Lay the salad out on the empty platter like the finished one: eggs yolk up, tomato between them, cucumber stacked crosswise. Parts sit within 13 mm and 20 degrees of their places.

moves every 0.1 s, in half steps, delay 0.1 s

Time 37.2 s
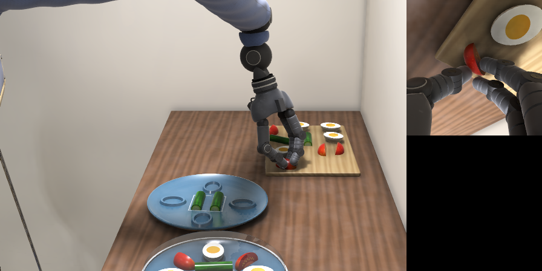C522 R546662614527594479584488553003t500487676i515516679m485508677e489533542

R496470499
R487450492502496500500t500502500i500495498m500501500e489466480
R463448471508484499500e469456423
R439454452514474499500e450472373
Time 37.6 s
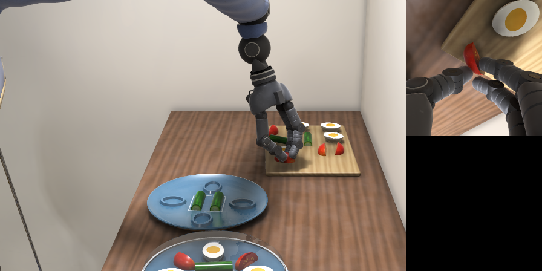C522 R543654611528594483581486557003t500486677i515515679m485509677e486526534

R429468441516468499500e437490355
R429482441514462499500i500496499
R427492442509458497500
R418494436496450499500t500504499m500499500
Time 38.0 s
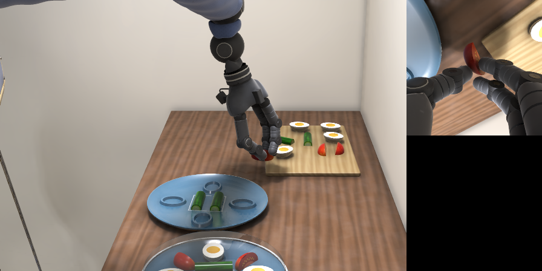C522 R528649598533595500561479576003t500486677i515515679m485509677e471525503

R408496426484442501500t500504498i500495498e432504404
R401496421477438504500i500494498e434498417
R401498421475438504500m500499500e431502418
R406504424483442503500t500503499e418516412
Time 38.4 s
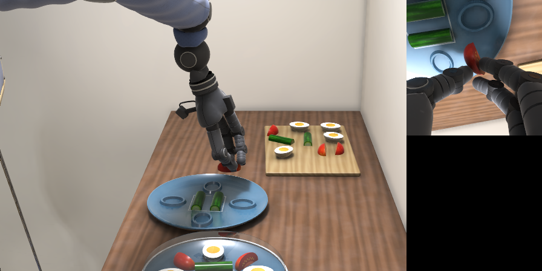C522 R507649581532595501521492598002t500487676i515515679m485508677e456525484

R414506427489448504500
R424508437498456502500
R438512450506468501500
R447514458510476500500
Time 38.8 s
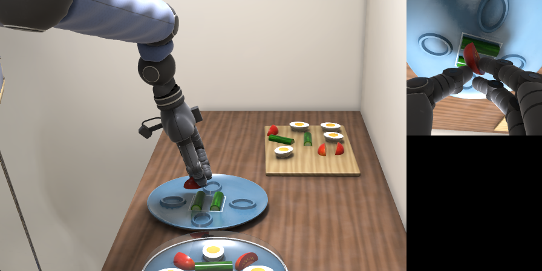C522 R491651567530595509487494599002t500487676i515515679m485508677e433534463

R454516463512478500500e380550423
R463526471508482499500e402544444
R475528481504490499500e437540466
R487518492502496498500t500503499i500495498
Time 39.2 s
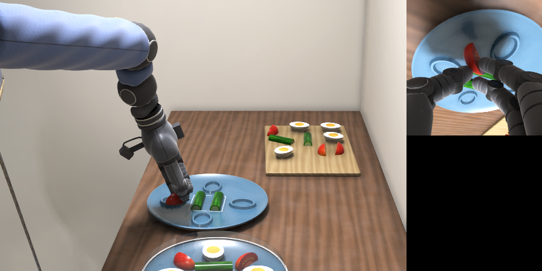C522 R483657561528594519475488596002t500487676i515515679m485508677e414543451

hold
hold
R498504502
R498510500
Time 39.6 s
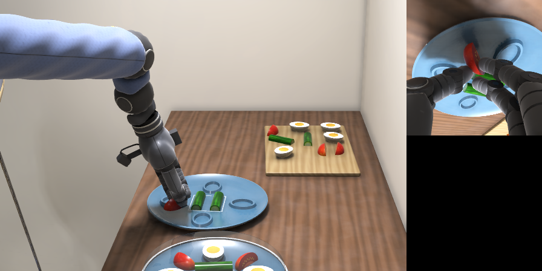C522 R483658560529594519474488596002t500486677i515515679m485508677e413545450

R498516500e493518495
R498516500500498500500
R496512499
R498506502
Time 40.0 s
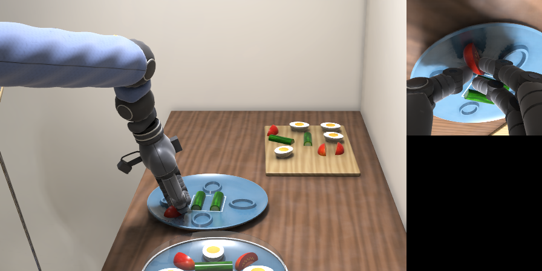C522 R483662559528594520473488596002t500486677i515515679m485508677e413547450

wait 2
Rt500502500i500496499
Rt500501500i500499500
Rt500499500i500501500m500501500
Rt500497500i500502500m500503500
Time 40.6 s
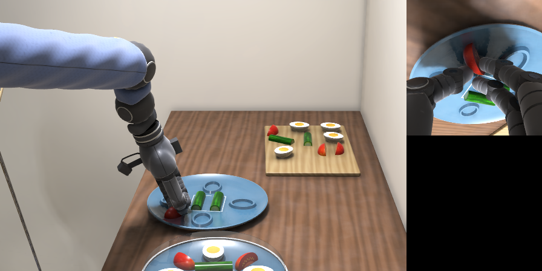C522 R483662560529594520473488596002t500487677i515516679m485508677e413547450

Rt500496500i500503500m500504500
Rt500495500i500504500m500505500
Rt500487500i500512499m500514500
Rt500489500i500512499m500513501
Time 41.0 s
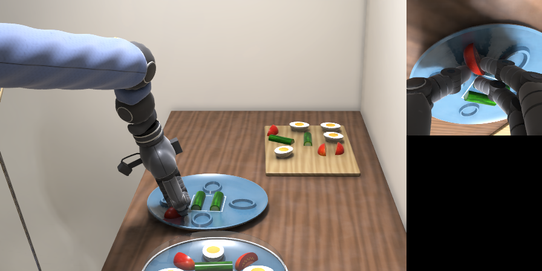C522 R483663560528594520473488596010t500482676i515518679m485512677e413547450

Rt500493500
Rt500497501i500501500
R498494502i500497500
R498474502t500498500m500501500
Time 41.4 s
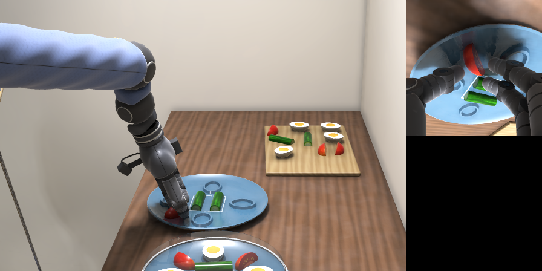C522 R483663560529594520473488596029t500474676i515528678m485524678e413547450

R503450509498500500500t500499500
R517442540494498499500t500501500e549488523
R536446572490496500500t500501500e602484553
R543462585486494499500e628474576
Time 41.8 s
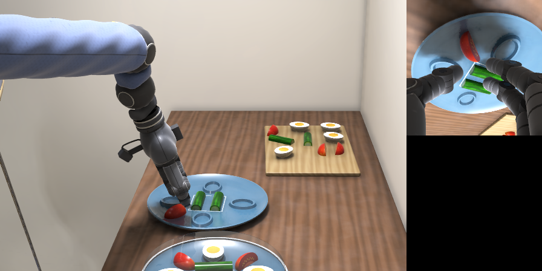C522 R485653565529594518472491596028t500473677i515525678m485524678e424544456

R544476583484494499500e627466586
R539484576484494499500e616470590
R539486578486494498500e605472592
R543488587489492496500e600474599
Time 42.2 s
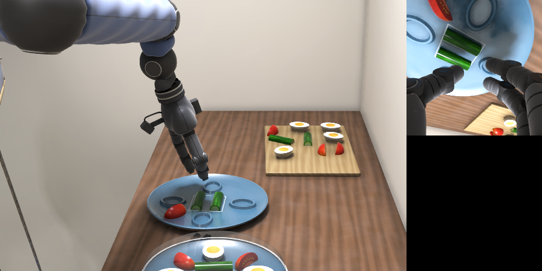C522 R495648582528596508468501595028t500474677i515525678m485524678e451536477

R546492594489490496500e595478606
R553492603492486497500e581484602
R559494612497482495500e571494600
R561496615501482496500e561502592
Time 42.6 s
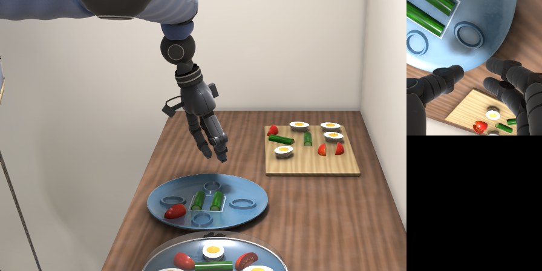C522 R507647604530595505459508591028t500474677i515525678m485524678e471532502

R560496617501482496500e553504587
R559496612501482496500e547502588
R559498612503482496500e542522583
R561498615506482499500e534532569
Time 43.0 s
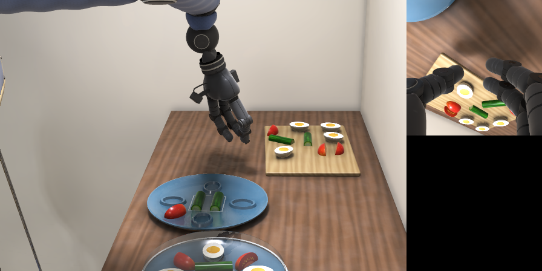C522 R521647630531595509447509584028t500474677i515525678m485524678e483533523

R561502613509482504500
R563504611515482507500
R563506613519482509500
R562512609518484511500e521538563
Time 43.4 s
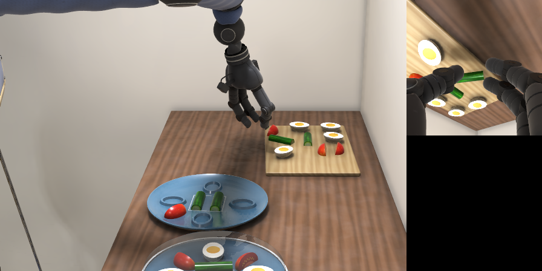C522 R534648655524595520436500577028t500474677i515525678m485524678e489539539

R557516602516486511500e520532571
R543522575511492506500
R526526545506496501500
R511516518
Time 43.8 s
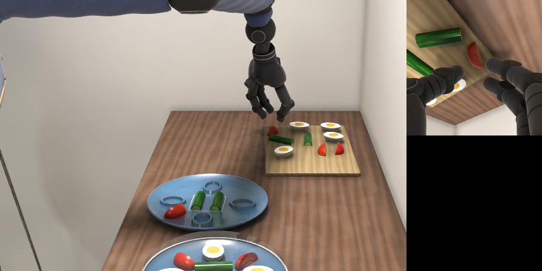C522 R545653675515594529430489571028t500474677i515525678m485524678e493545553

R502504502
hold
hold
R499508504500506498500
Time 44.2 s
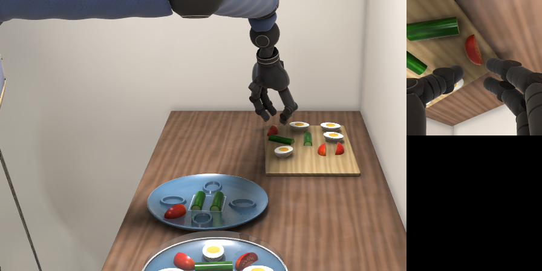C522 R546655676515594530430488571028t500474677i515525678m485524678e493545553

R499518504500510498500
R498526502
R498528500500502500500
R498522500
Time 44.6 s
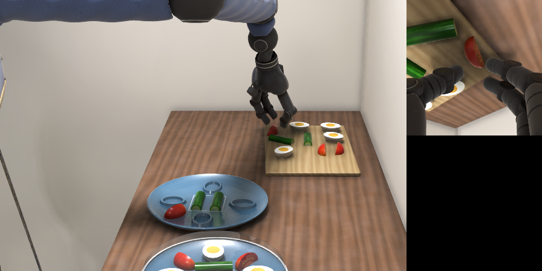C522 R546659677517594530433489574028t500474677i515525678m485524678e493549554

R498512502
R498504502
hold
hold
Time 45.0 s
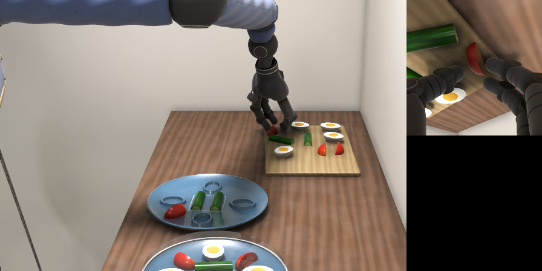C522 R547662676517594530433489574027t500475676i515525678m485524678e493550554

Rt500504500i500496500m500495500
hold
R495502503i500496500m500495500
Rt500504500i500496500m500495500
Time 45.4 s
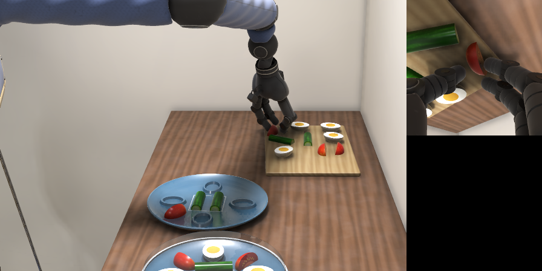C522 R547662676517594529433489574020t500477676i515521678m485520678e493550554

Ri500496500m500495500
Rt500504500i500496500m500495500
Rt500504500i500496500m500495500
Ri500496500m500495500
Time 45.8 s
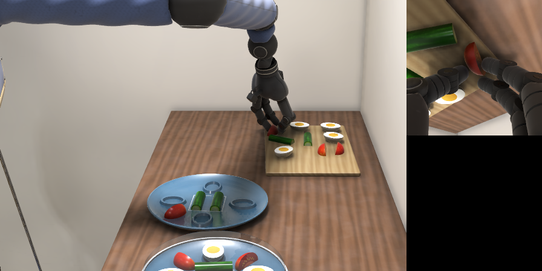C522 R546662677517594530433489574012t500482676i515519678m485515678e493550554

Rt500504500i500496500m500495500
Rt500504500i500495500m500495500
Rm500495500
Rt500504501i500495500
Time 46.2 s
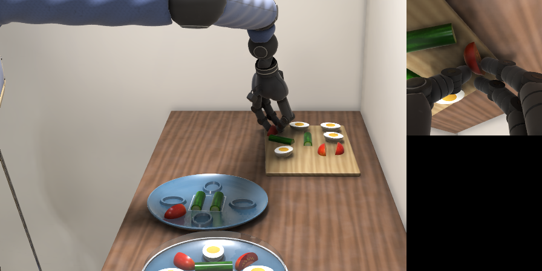C522 R546662677517594530433488574005t500486676i515518678m485509678e493550554

Rt500501499i500498499m500499499
Rt500502499i500496499m500499499
R500488500i500496498m500499499
R500462498498498498500t500503499i500494498m500497499
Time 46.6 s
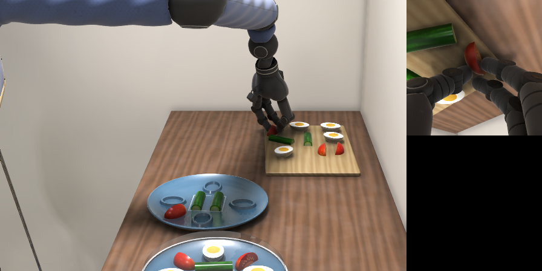C522 R546661677517594530433488574003t500487676i515517678m485507677e493550554

R488442476492486490500t500504499i500495499e497452485
R471438434481464482500t500503499i500496499m500499500
R459452403468442474500
R454472392459428468500
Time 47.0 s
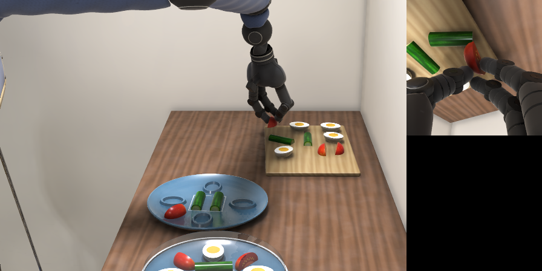C522 R542650663523595522417507555001t500487676i515517678m485505677e490536545

R454486394457418470500e480436454
R458492397458414474500m500499500e477442449
R461496401461412481500i500495499e474454442
R462496406463410489500e471464438
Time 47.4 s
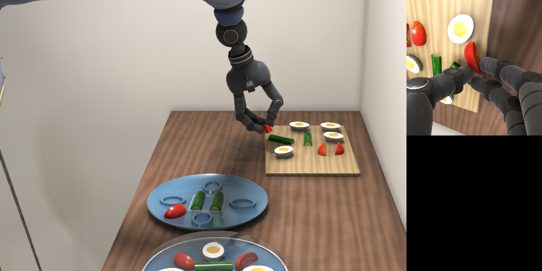C522 R533648640533594511407534488001t500487676i515516678m485505677e485523533

R463498410465412494500e470472440
R465498412465414494500t500503499e468472439
R465498414466416496500e468476441
R467498415467418504500e470476452
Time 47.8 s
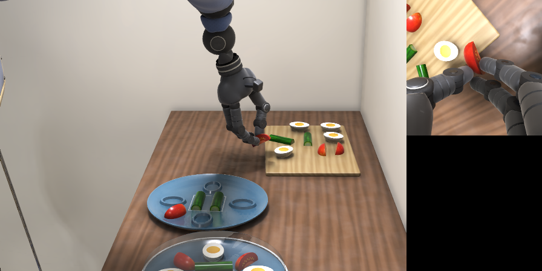C522 R526648620531595508439527426000t500487676i515516679m485505677e478516519

R469498415467420516500e475472467
R471502415467424537500
R473504416466430555500
R475510416470436566500
